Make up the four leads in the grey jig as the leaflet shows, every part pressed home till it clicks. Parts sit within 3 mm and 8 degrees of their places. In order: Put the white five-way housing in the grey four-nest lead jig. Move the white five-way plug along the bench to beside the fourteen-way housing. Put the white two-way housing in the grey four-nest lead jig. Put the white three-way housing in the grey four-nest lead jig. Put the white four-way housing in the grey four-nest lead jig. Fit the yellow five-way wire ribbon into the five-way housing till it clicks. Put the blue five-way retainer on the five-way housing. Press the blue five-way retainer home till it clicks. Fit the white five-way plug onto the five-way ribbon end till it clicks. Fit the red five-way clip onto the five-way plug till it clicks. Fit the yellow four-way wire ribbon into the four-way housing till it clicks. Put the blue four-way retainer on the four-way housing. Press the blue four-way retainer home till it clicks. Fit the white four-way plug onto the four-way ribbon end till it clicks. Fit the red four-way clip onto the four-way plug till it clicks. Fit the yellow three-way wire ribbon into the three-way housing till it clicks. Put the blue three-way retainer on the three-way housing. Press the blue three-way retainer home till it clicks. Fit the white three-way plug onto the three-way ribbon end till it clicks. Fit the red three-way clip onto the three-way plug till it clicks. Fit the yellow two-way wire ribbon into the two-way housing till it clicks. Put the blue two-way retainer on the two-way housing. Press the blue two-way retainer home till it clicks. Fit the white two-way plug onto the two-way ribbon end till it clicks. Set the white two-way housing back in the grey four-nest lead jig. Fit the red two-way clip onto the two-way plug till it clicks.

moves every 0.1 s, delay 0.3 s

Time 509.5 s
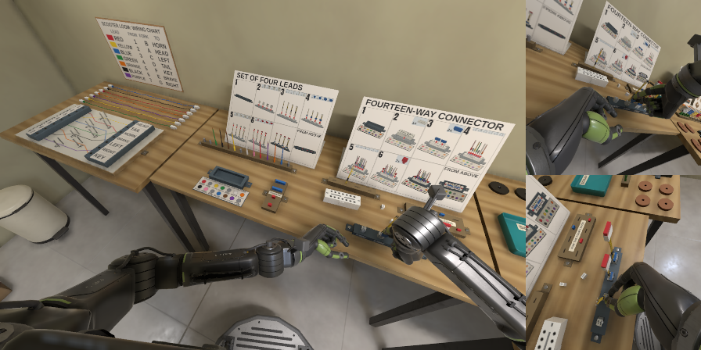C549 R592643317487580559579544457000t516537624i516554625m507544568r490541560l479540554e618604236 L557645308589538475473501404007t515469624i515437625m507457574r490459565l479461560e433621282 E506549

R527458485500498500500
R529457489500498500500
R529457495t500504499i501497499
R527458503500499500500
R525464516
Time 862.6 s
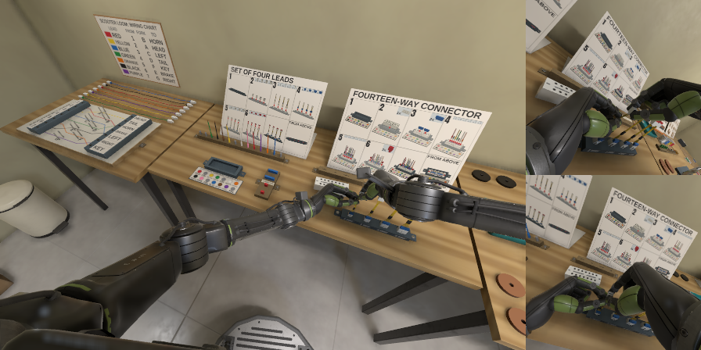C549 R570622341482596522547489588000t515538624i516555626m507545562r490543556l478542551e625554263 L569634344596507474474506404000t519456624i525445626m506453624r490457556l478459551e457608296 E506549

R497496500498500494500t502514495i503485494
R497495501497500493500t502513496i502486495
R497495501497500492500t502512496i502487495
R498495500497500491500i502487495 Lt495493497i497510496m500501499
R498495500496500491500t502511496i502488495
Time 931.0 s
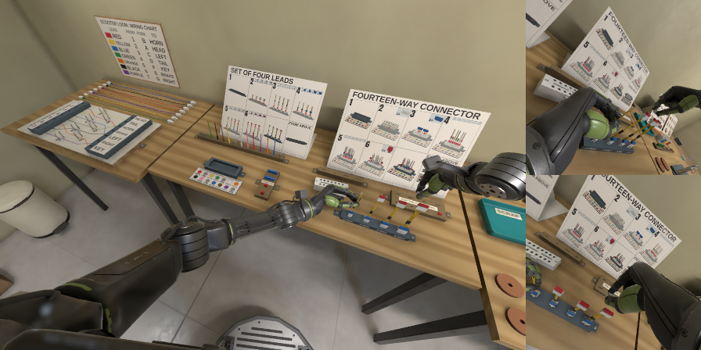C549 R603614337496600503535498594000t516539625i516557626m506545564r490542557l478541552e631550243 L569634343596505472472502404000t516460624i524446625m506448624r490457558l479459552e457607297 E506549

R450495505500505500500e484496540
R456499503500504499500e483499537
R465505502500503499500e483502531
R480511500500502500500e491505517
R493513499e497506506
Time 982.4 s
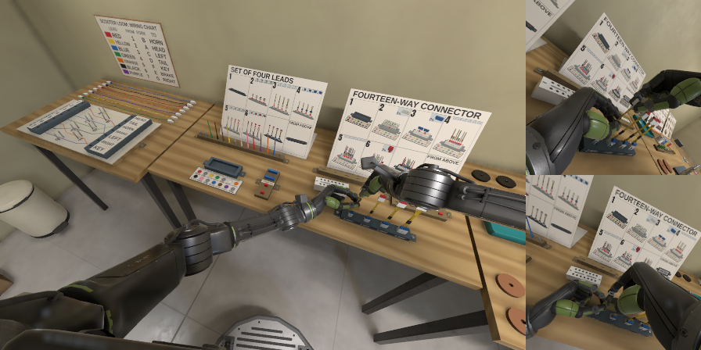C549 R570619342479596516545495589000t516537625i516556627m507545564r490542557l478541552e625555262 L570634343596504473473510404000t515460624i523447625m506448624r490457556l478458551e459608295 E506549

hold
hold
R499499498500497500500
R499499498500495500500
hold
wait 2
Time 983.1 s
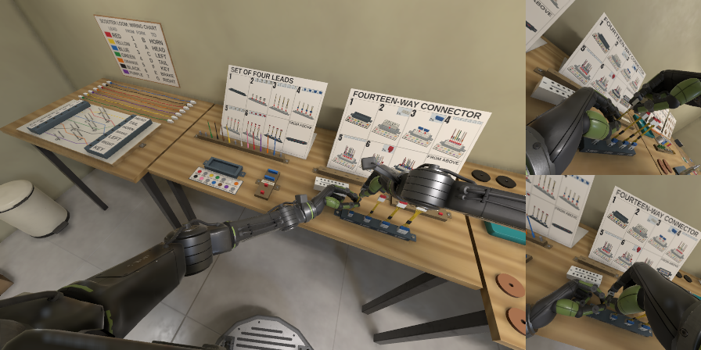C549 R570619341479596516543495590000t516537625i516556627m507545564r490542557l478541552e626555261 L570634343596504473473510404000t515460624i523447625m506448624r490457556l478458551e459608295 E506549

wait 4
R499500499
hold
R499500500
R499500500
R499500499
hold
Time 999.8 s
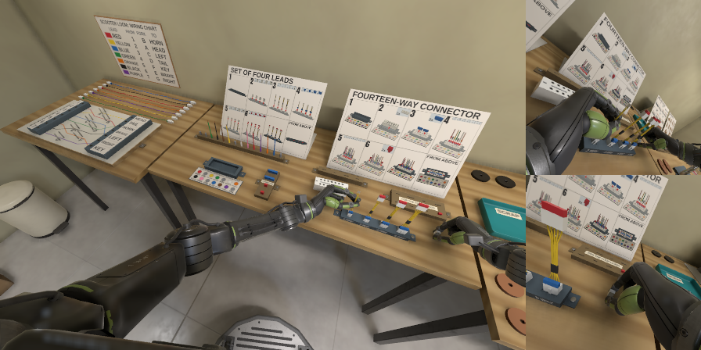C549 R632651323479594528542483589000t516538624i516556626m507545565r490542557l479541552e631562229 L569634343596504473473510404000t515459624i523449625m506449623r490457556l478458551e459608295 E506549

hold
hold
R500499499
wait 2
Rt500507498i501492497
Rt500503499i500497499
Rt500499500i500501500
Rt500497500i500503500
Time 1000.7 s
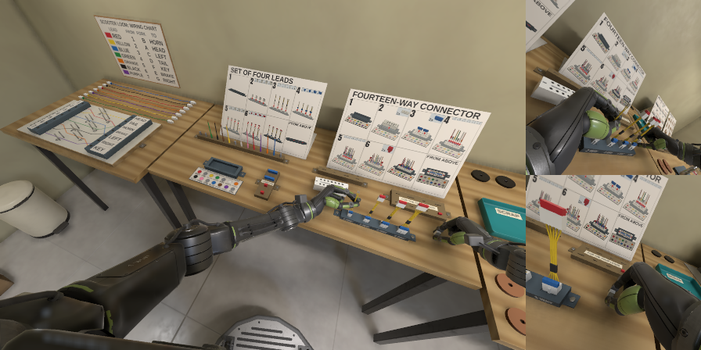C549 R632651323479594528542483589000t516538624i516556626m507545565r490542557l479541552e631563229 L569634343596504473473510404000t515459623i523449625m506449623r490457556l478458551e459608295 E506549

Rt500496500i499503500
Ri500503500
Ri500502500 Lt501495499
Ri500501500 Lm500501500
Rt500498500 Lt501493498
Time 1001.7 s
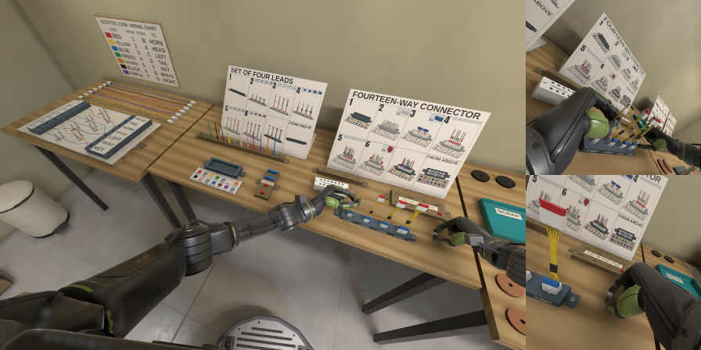C549 R632651323479594528542483589004t516534624i516561626m507545565r490542557l479541552e631563229 L569634343596504473473510404000t515457624i523448625m507449624r490457556l478458551e459608295 E506549

Lt501493497m499503499
hold
hold
Re501497504
hold
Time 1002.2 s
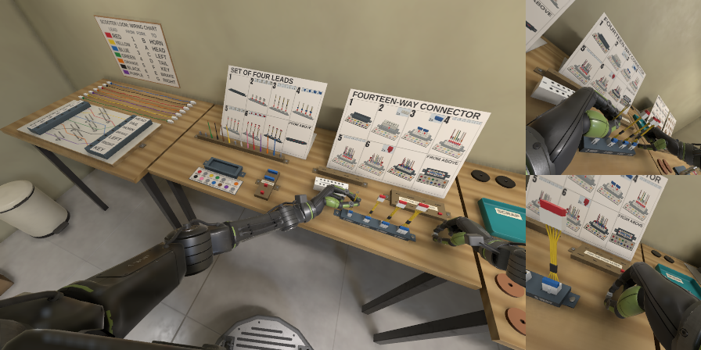C549 R632651323479594528542483589004t516534624i516561626m507545565r490542557l479541552e631563229 L570634343596504473473510404000t515457624i523449625m506449624r490457556l478458551e459608295 E506549

hold
Re500498503
R499499499
Re500498503
hold
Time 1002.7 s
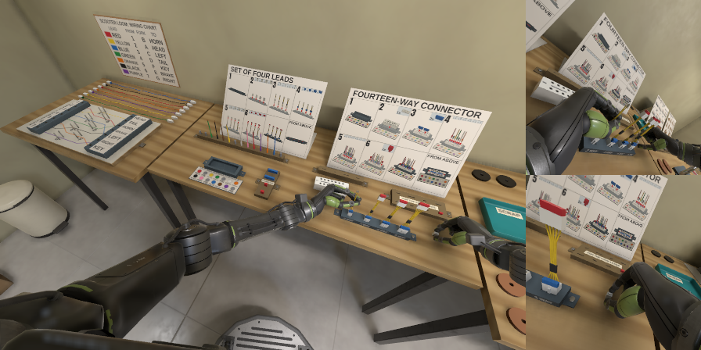C548 R632649325479594528542483589004t517534624i516561626m507545565r490542557l479541552e631559231 L569632345596504473473510404000t515457623i523449625m506449624r490457556l478458551e458606296 E506549

Rt499498501e501497506
R499498500t498493501i499505500m500500501r500500501l500500501
R499492501t497492501i499504500m500498504r500500503l500500503
R499487500t498492500m500499503r500499504l500499503
R498486501500496499500t499498499r500500504l500500503
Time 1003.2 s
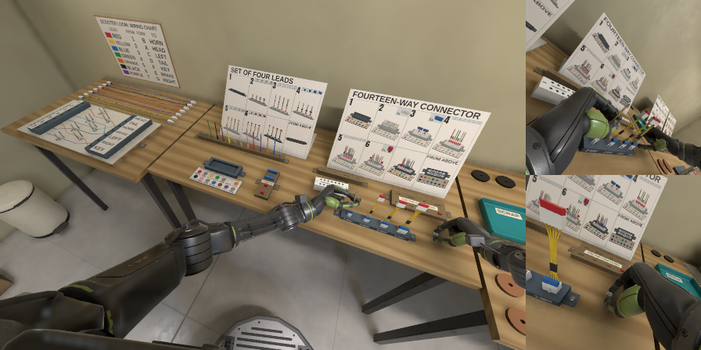C549 R633651323479594528542483589006t516533625i515561626m507545565r490542558l479541553e632559231 L570634343596504473473510404000t515457623i523449625m506449624r490457556l478458551e459608295 E506549

R498489501499491499500t500502499m500499504r500500503l501498503
R499491500498487498500r500500502l501498503
R498491500497484497500m499499504r500500502l500499503
R497491499497482497500
R496491499497482497500t500501500m500501502r500499501
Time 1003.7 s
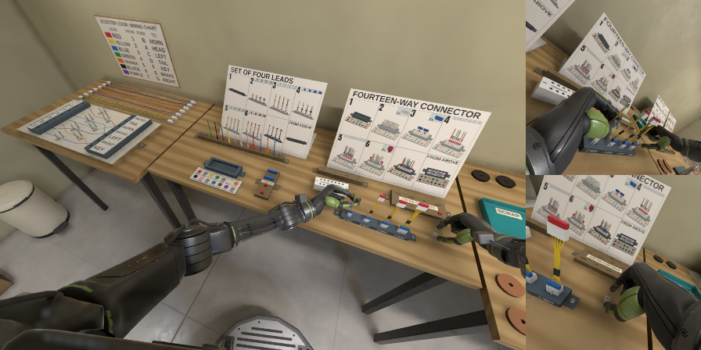C549 R632646323478594525533483593011t515528624i515565626m507543570r490542563l479540557e632557230 L569634343596504473473510404000t515457623i523449625m506449624r490457556l478458551e459608295 E506549

R497492499497482496500r500499501
R497491500498483496500
R497492499498483497500m500501501r500499501
R497492499499482497500
R497492499499482496500
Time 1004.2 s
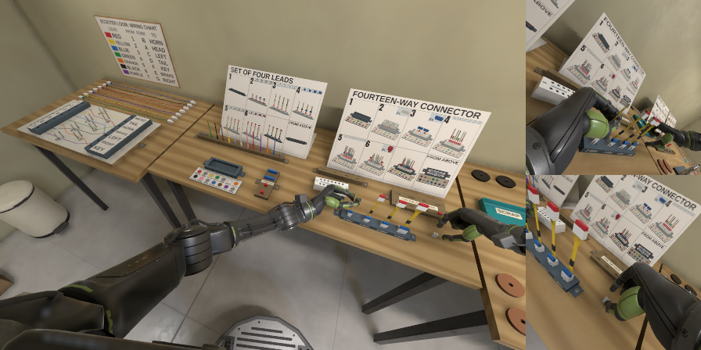C549 R632643323479597511497488599010t515529624i515565626m507543573r490541565l478539560e632556232 L569634343596504473473510404000t515457623i523449625m506449624r490457556l478458551e459608295 E506549

R498493499499483496500
R499497500499483496500
R499501501499482496500
R500503502499482496500
R499504502500482496500
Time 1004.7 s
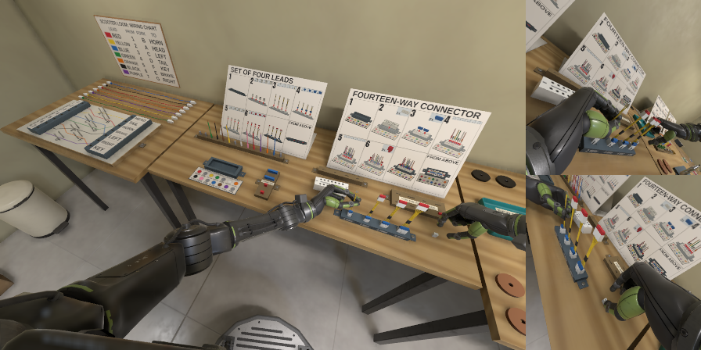C549 R631640322483598504467491594010t515529624i515565626m507544574r490540566l478539560e631557235 L569634343596504473473510404000t515457623i523449625m506449624r490457556l478458551e459608295 E506549

R499504502500483496500
R499504501500483496500
R499503501501482496500
R498503501501482497500
R498504501501483497500
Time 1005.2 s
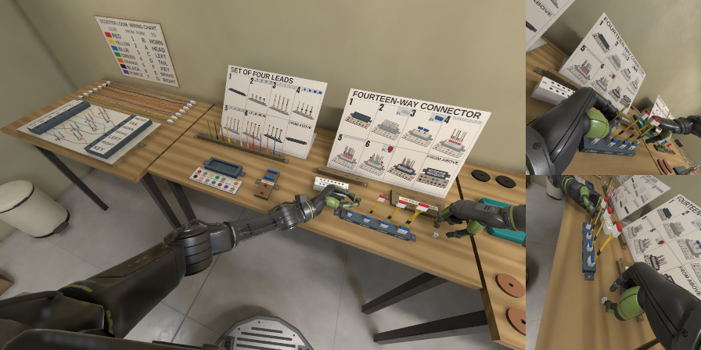C549 R632643323490599498437495577010t515529624i515565626m507544574r490540566l478539560e630561244 L569634343596504473473510404000t515457623i523449625m506449624r490457556l478458551e459608295 E506549

R498504501501483496500
R498503501502483496500
R498502502502484497500
R498502500501488498500
R498501500501491498500
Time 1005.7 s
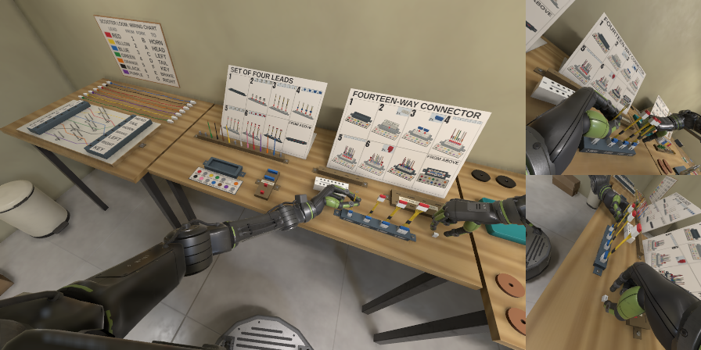C549 R632646324497600499413498549010t515529624i515565626m507544574r490540566l478539560e626565255 L569634343596504473473510404000t515457623i523449625m506449624r490457556l478458551e459608295 E506549

hold
hold
hold
hold
hold
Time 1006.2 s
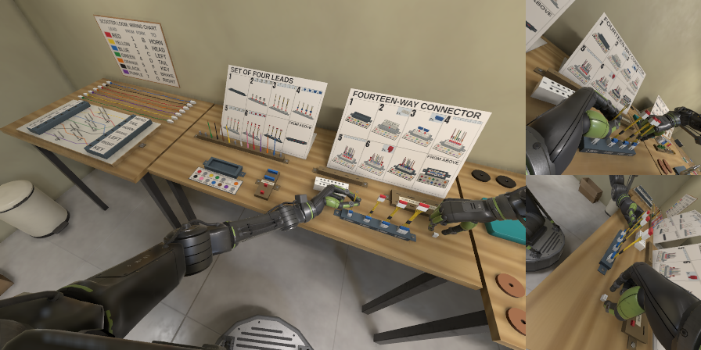C549 R632647325500600501407500537010t515529624i515565626m507544574r490540566l478539560e625567259 L569634343596504473473510404000t515457623i523449625m506449624r490457556l478458551e459608295 E506549

hold
R500502497501500503500
R501506495502501506500
R500508495502502505500
R499507497
R499504498501500500500
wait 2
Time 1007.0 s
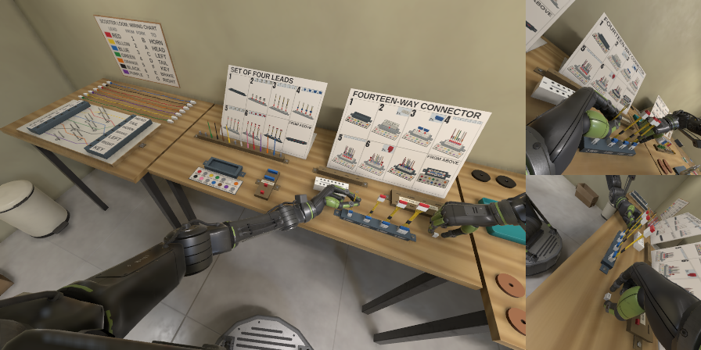C549 R632650324494600503408493539010t515529624i515565626m507544574r490540566l478539560e623571260 L570634343596504473473510404000t515457623i523449625m506449624r490457556l478458551e459608295 E506549

R498498499
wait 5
Rt500504500i501493499
R499498499500501501500
Rt500504500i501494500
Rt500504500i500496500
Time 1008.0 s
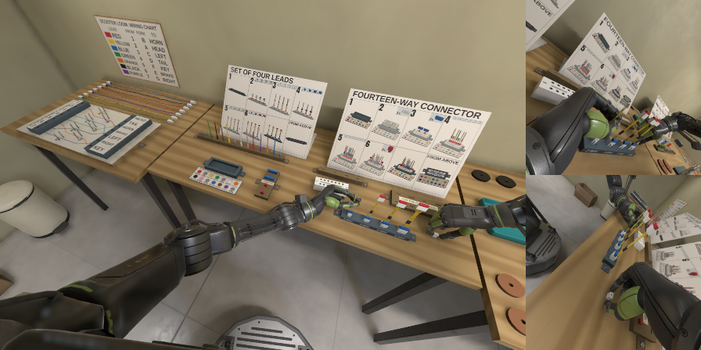C549 R632651324494600503408493538010t515529624i515565626m507544574r490540566l478539560e623571260 L569634343596504473473510404000t515457623i523449625m506449624r490457556l478458551e459608295 E506549

Rt500504500i500495500
Rt500501499i500498499
Rt501505498i501494498m500500498r500500499l501500499
Rt501507497i501493497m500500497r500500497l501500497
Rm500500497
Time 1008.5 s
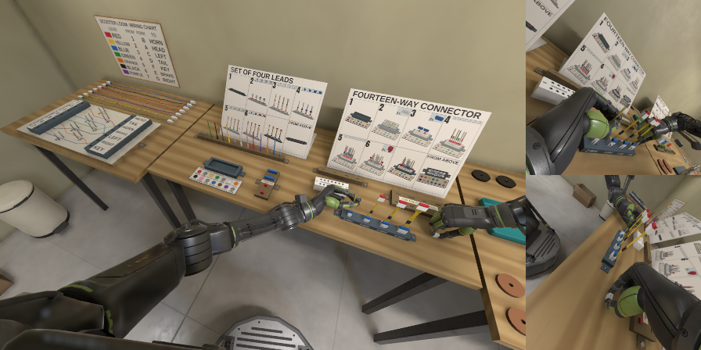C549 R632651324493600503408492539002t515534625i516557626m507544574r490540566l478539560e623571261 L569634343596504473473510404000t515457623i523449625m506449624r490457556l478458551e459608295 E506549

Rm500500497r500500497l501500497
Rm500500497r500500497l500500498
Rt501507499m500500497r500500497l500500498
Rm500500497r500500497l500500498
hold
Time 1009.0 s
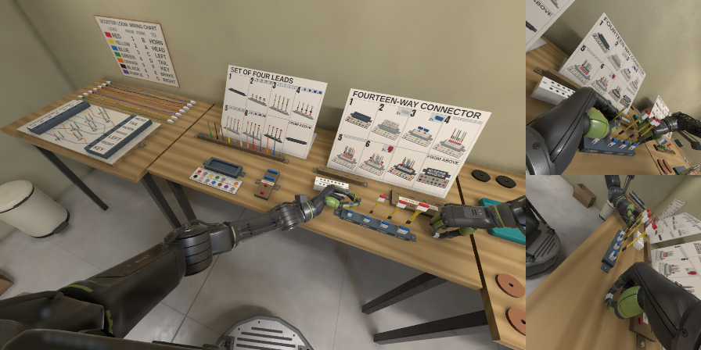C549 R632651324493600503408492539001t515534624i516556625m507544570r490540562l479539556e623571261 L569634343596504473473510404000t515457623i523449625m506449624r490457556l478458551e459608295 E506549

Rm500500497r500501498l500501498e498508498
Re497512496
R498499498e497512497
Rr499502499l500501499e497510499
Re496510499
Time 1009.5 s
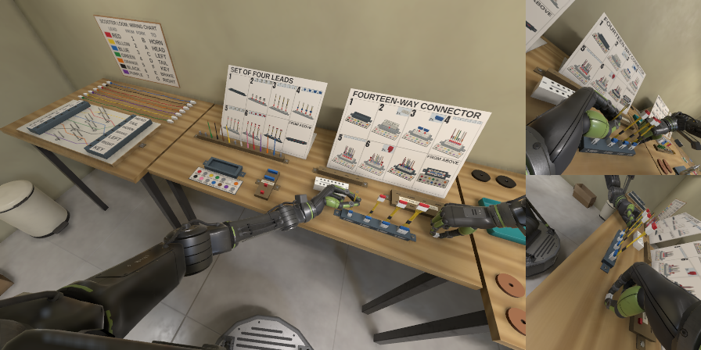C549 R632651324493600503408492539001t515534624i516556625m507544566r491540559l479540553e623572260 L570634343596504473473510404000t515457623i523449625m506449624r490457556l478458551e459608295 E506549

Re496511500
Re495511500
Re495511501
Re495510501
Re494510502
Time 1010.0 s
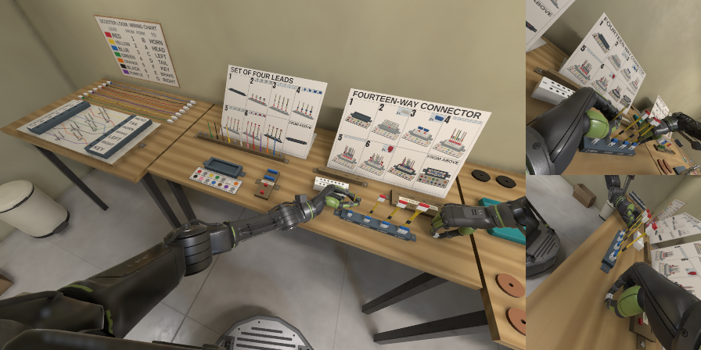C549 R632651324493600503408492539001t515534624i516556625m507544565r490542557l478541552e621579257 L569634343596504473473510404000t515457623i523449625m506449624r490457556l478458551e459608295 E506549

Re493511502
Re493511503
Re493510503
R498498499e493510504
R497498499500499500500e492510505
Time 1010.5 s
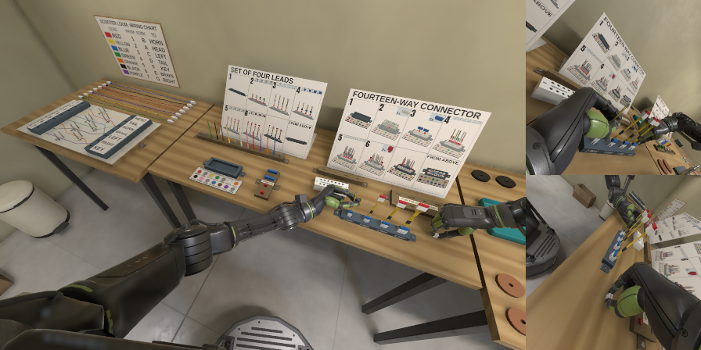C549 R632651324493600503408492539001t515534624i516556625m507544565r490542557l478541552e620583257 L569634343596504473473510404000t515457623i523449625m506449624r490457556l478458551e459608295 E506549

Re492509506
Re492509506
Re492508506
R498492499
R498484499
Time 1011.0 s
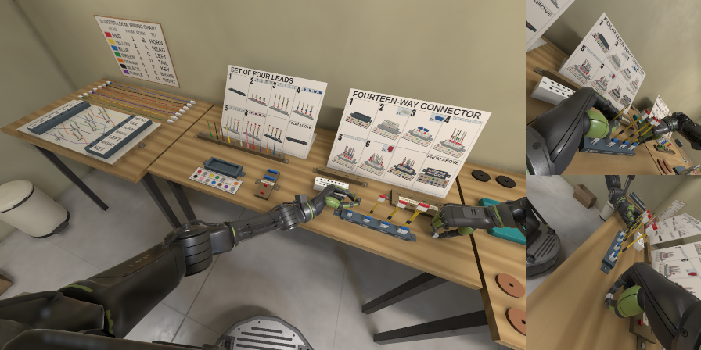C549 R632651324493600503408492539001t515534624i516556625m507544565r490542557l478541552e615590258 L570634343596504473473510404000t515457623i523449625m506449624r490457556l478458551e459608295 E506549

R499481499500503499500
R499483499500507500500
R500487501500512500500
R501491504501516500500
R502494505501518500500
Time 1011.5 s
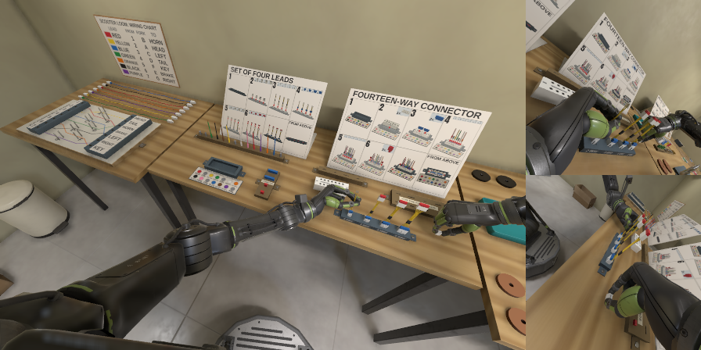C549 R632645324494600503409493542001t515534624i516556625m507544565r490542557l478541552e616591255 L570634343596504473473510404000t515457623i523449625m506449624r490457556l478458551e459608295 E506549

R504495506500518500500
R504496508500518500500
R504497508501518500500
R504498507501519500500e497507492
R504498507501519500500
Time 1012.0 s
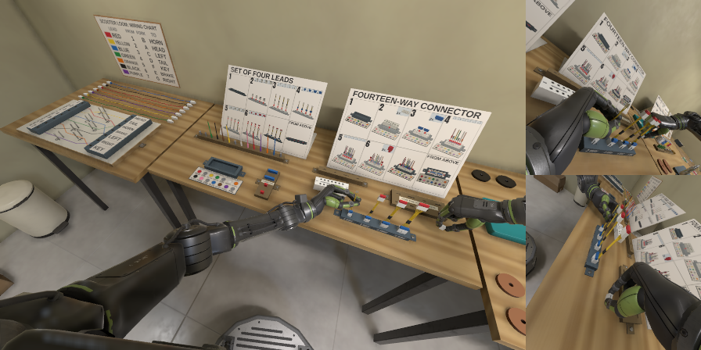C549 R634642327495600505426493567001t515534624i516556625m507544565r490542557l478541552e617593247 L569634343596504473473510404000t515457623i523449625m506449624r490457556l478458551e459608295 E506549

R503497508500518500500
R504496508500518500500
R504496508501518500500
R504497507501518499500
R504497507500518499500e497506497
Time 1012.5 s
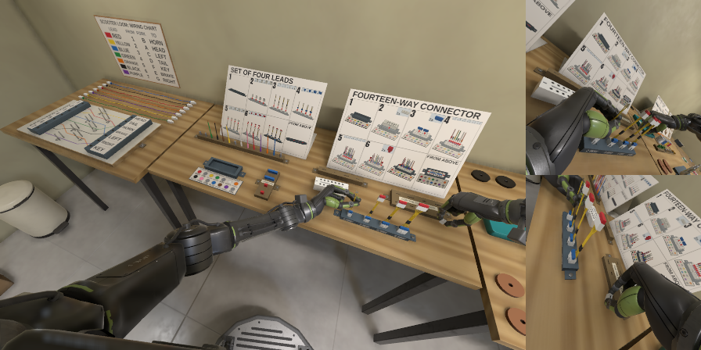C549 R637642332496600507454492589001t515534624i516556625m507544565r490542557l478541552e616596243 L569634343596504473473510404000t515457623i523449625m506449624r490457556l478458551e459608295 E506549

R504496508500518500500e493509501
R504496508500519500500
R504495508500519499500
R503495507501518499500
R503496507501518500500
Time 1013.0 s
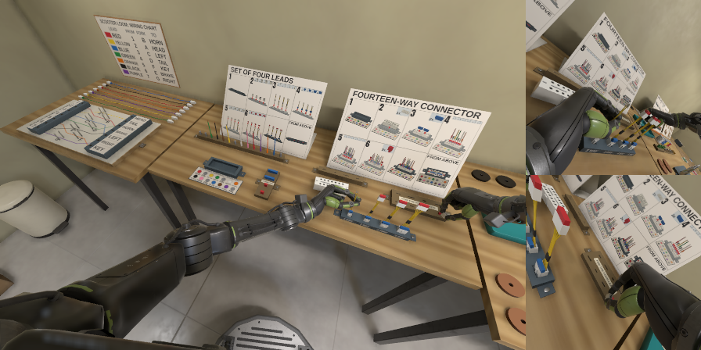C549 R640640336499600508484492598001t515534624i516556625m507544565r490542557l478541552e615599241 L570634343596504473473510404000t515457623i523449625m506449624r490457556l478458551e459608295 E506549

R504497507500518500500e489510510
R504497509500518499500e477520519
R502500507500517499500e466527525
R500504503500515500500e461527526
R499508500500510500500e467519520
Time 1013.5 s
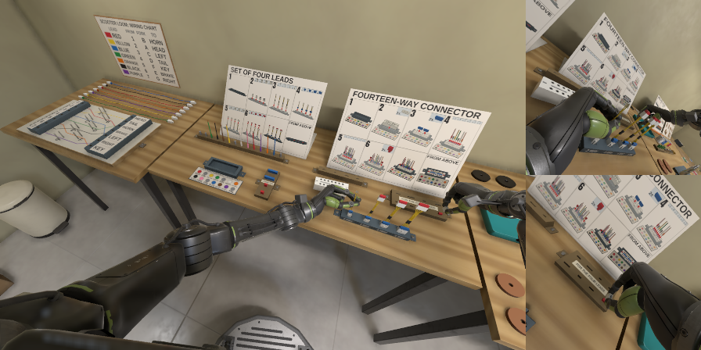C549 R643639340502600508519492598001t515534624i516556625m507544565r490542557l478541552e612602243 L570634343596504473473510404000t515457623i523449625m506449624r490457556l478458551e459608295 E506549

R498512499e480510511
R499509498
hold
R499500499500500499500
hold
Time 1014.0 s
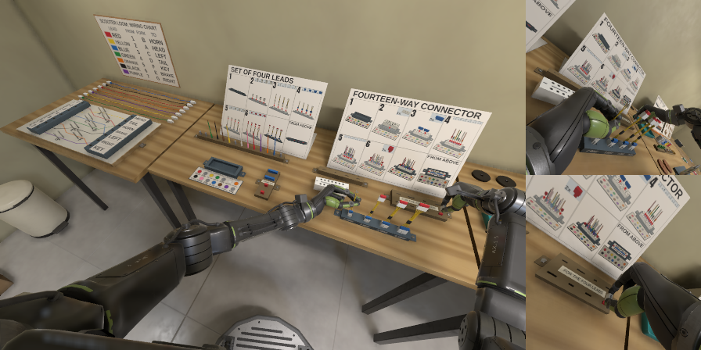C549 R644643342503600508540492591001t515534624i516556625m507544565r490542557l478541552e596613253 L570634343596504473473510404000t515457623i523449625m506449624r490457556l478458551e459608295 E506549

hold
hold
hold
R499498499
Rt500508498i501495499
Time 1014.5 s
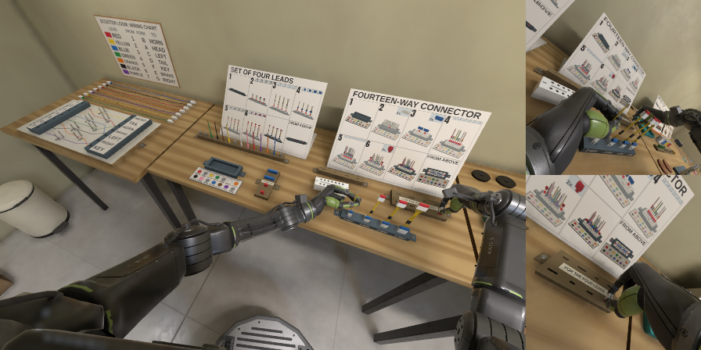C549 R644644342504600507540491591001t515534624i516556625m507544565r490542557l478541552e595613253 L570634343596504473473510404000t515457623i523449625m506449624r490457556l478458551e459608295 E506549

hold
hold
R501499498499501501500t501506498i501493498
R502501496498501501500
R502502496498501501500
R501503497
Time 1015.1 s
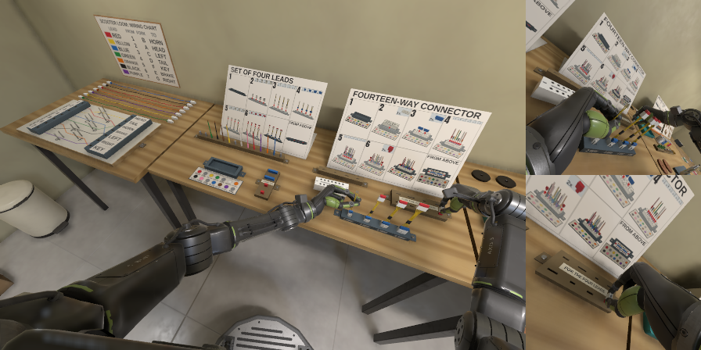C549 R644644342504600507541492591000t514536624i516558626m507544565r490542557l478541552e595613253 L570634343596504473473510404000t515457623i523449625m506449624r490457556l478458551e459608295 E506549

R501501498
hold
R499498499
hold
hold
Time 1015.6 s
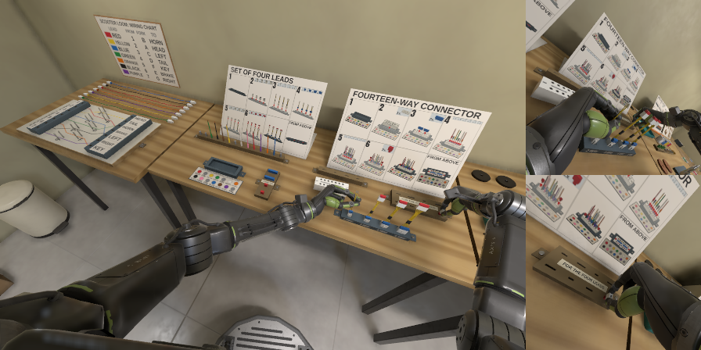C549 R645646341503600505541494591000t515535624i516557626m507544565r490542557l478541552e596613253 L570634343596504473473510404000t515457623i523449625m506449624r490457556l478458551e459608295 E506549

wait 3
R499499499t501505498i500495498
Rt501503499i500496499m500500501r500500501l501500501
R498500499m500500502r500499502l501499502
Rt501502500i501497499m500500503r500499503l501499503
hold
Ri500498499m499500502r500500502l500500502
R499500499t500502499m499500502r500500502
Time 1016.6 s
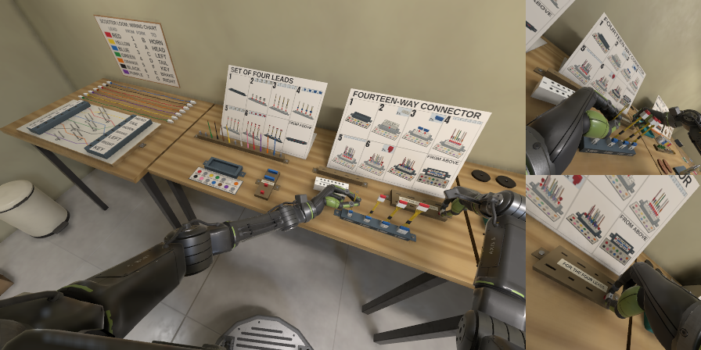C549 R645646341503600505541494591001t515535624i516557626m507544566r490542558l479541553e596613253 L570634343596504473473510404000t515457623i523449625m506449624r490457556l478458551e459608295 E506549

R499501499m500500502l500499502
R499501499
R499502499m500500501r500499501
R499502499m500500501
R499502499
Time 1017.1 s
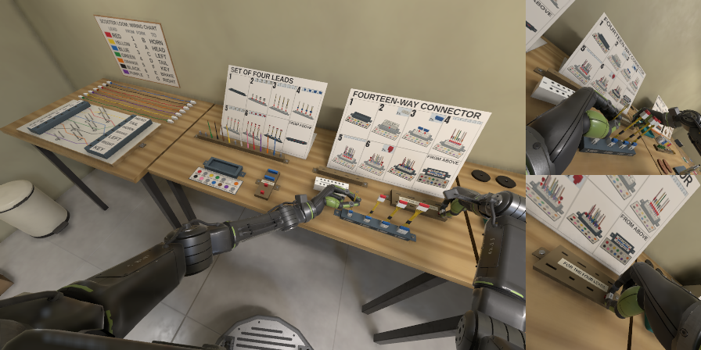C549 R645646341503600505541494591002t515534624i516557625m506544570r490541562l479540556e596613253 L570634343596504473473510404000t515457623i523449625m506449624r490457556l478458551e459608295 E506549

hold
hold
Rm500500501
Rr500500501
hold
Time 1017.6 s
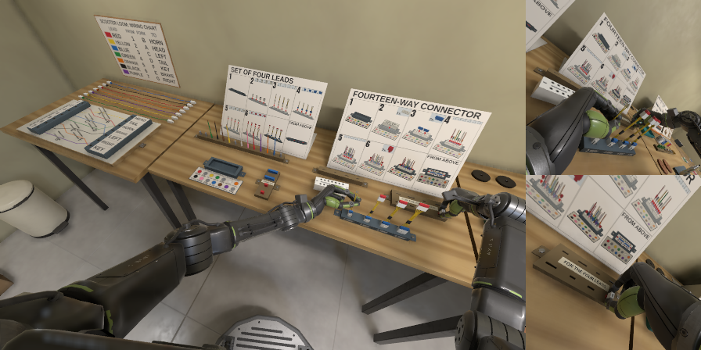C549 R645648341503600505541494591002t515534624i516557625m507544571r490540563l479539557e596613253 L570634343596504473473510404000t515457623i523449625m506449624r490457556l478458551e459608295 E506549

hold
Rt500505499i501495499m500500499r500500499
Rt500507498i501493498m500500497r500500497l500501498
Rl501501498
Rm500500497r500500497l501501498
Rm500500497r500501497l500501498
Rm500500497l500500498
Rm500500497r500501498l500501498
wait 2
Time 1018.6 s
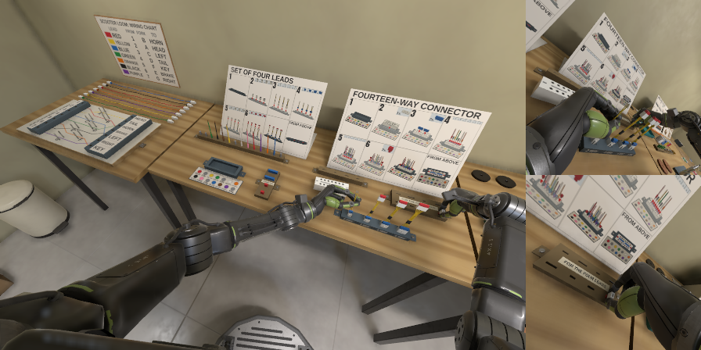C549 R645648341503600505541494591001t515535624i516557626m507544568r490541560l479541554e596613253 L570634343596504473473510404000t515457623i523449625m506449624r490457556l478458551e459608295 E506549

R499490499
R498481499500499500500
R495476501500495500500
R489477502500490500500
R480480503500486500500
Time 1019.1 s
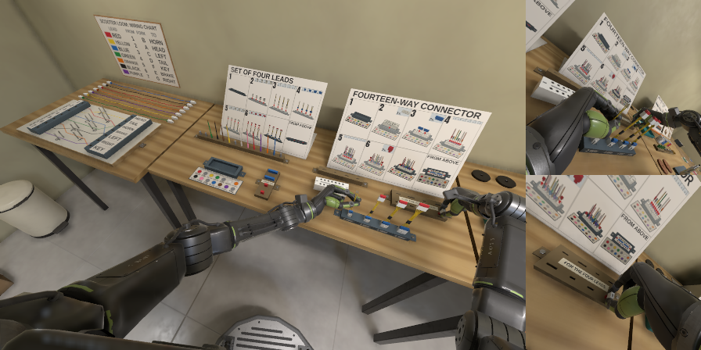C549 R645645341503600505541495591001t515535624i516557626m507544565r490541558l478541552e596613253 L570634343596504473473510404000t515457623i523449625m506449624r490457556l478458551e459608295 E506549

R471484504500483500500
R467486504500482500500
R467487503500482500500
R467488502500482501500
R467488502500482501500
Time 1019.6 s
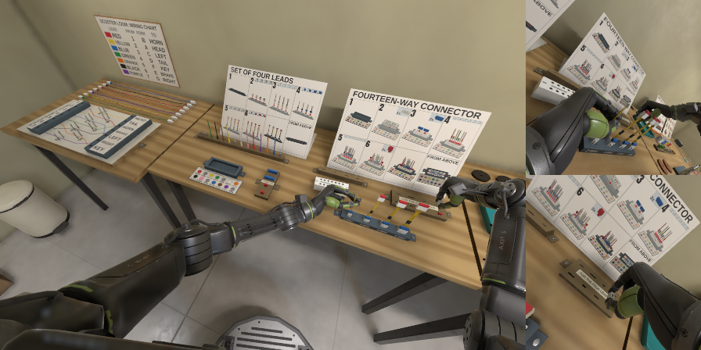C549 R635636343502600505519495598001t515535624i516557626m507544565r490541558l478541552e598611253 L570634343596504473473510404000t515457623i523449625m506449624r490457556l478458551e459608295 E506549

R467488502501481501500
R468488501501482500500
R468487500500482500500
R467487500500482501500
R467487500500482501500
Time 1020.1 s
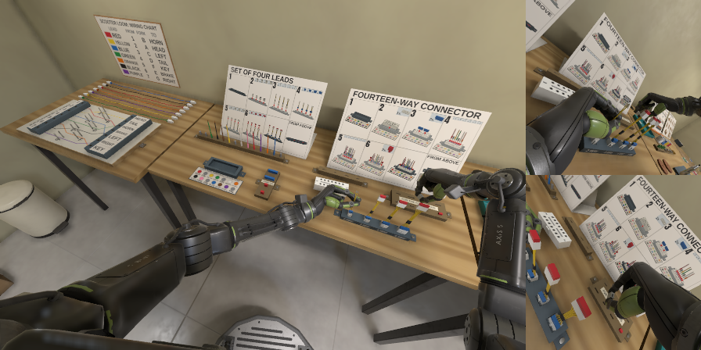C549 R616629344500600506481494598001t515535624i516557626m507544565r490541558l478541552e598611254 L570634343596504473473510404000t515457623i523449625m506449624r490457556l478458551e459608295 E506549

R467486500500482501500
R468485500500482501500t502506499i501493498r500501499
R468485499500482500500
R468485498500482500500
R468484498501482501500
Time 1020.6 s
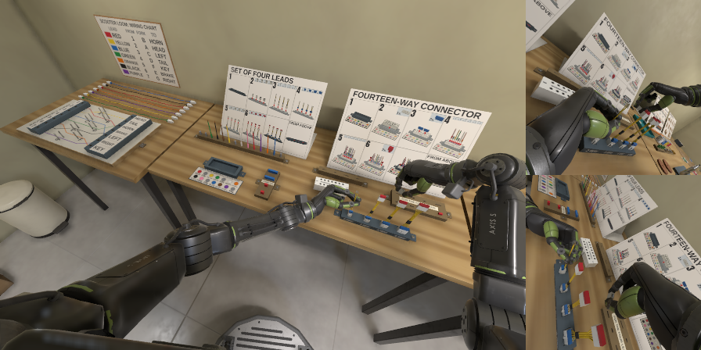C549 R599622345497600506449494586001t515534624i516556626m507544565r490542558l478541552e598609259 L570634343596504473473510404000t515457623i523449625m506449624r490457556l478458551e459608295 E506549

R469484498501482501500
R469484497500482501500
R469484496500482501500
R469486495500482501500e501490513
R473492495500484501500e507489507
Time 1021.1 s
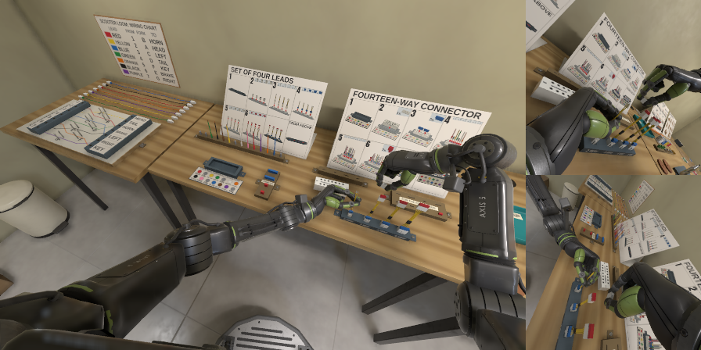C549 R583615344495600506425493566001t516534624i516556626m507544565r490542557l478542552e597607264 L570634343596504473473510404000t515457623i523449625m506449624r490457556l478458551e459608295 E506549

R480500494500486500500e508491503
R488508496500492500500e503498499
R495512498500497501500
R499509499
hold
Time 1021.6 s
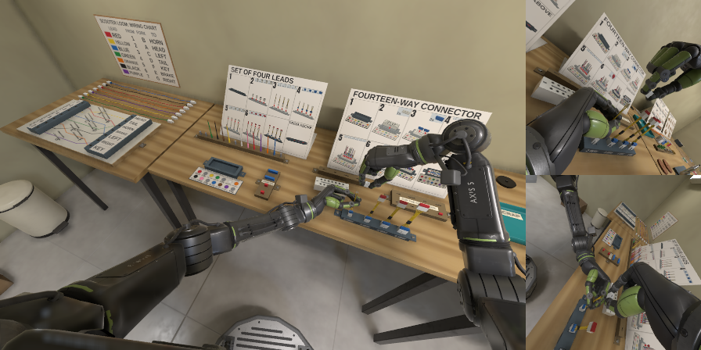C549 R570612342494600504409493541001t516534624i516556626m507544565r490542557l478542552e599602269 L570634343596504473473510404000t515457623i523449625m506449624r490457556l478458551e459608295 E506549

R499499499t500507498
hold
hold
hold
hold
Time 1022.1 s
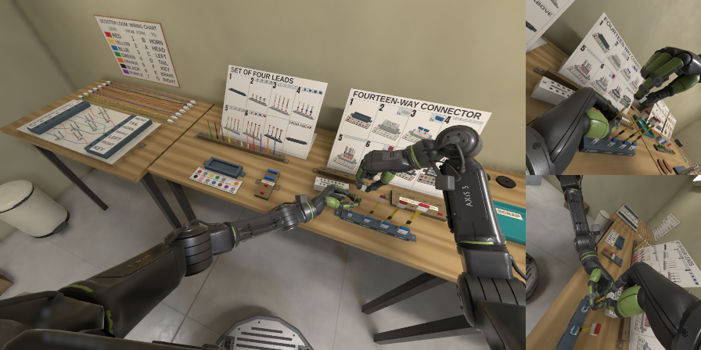C549 R569615342493600504409492540001t515534624i516556626m507544565r490542557l478542552e598603268 L570634343596504473473510404000t515457623i523449625m506449624r490457556l478458551e459608295 E506549

hold
Lt500495499m500501500
Lt500496499i500503499r500500501l501501501
Lt500497499i500502499m501500500r500501502l501501502
Lt500498499r500501502l501501503
Lr500501503
Lt500498500i500501500l500501502
Lt500498500r500501502l500501502
Lr500500502l500501502
